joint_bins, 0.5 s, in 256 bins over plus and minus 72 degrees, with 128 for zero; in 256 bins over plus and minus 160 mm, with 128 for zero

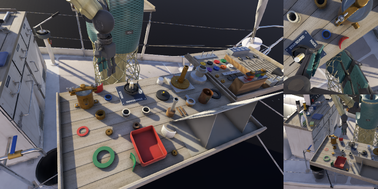R joints 161 38 14 132 -56 -51 107, 531 -282 166, 0 1 -100, -88 -47 -1, 46. Torso joints 616. Base. Camera 1131 -471 629, -57 41 -71, 48 87 12

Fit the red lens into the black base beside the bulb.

125 126 111 133 117 145 152 106 128 128 128 128
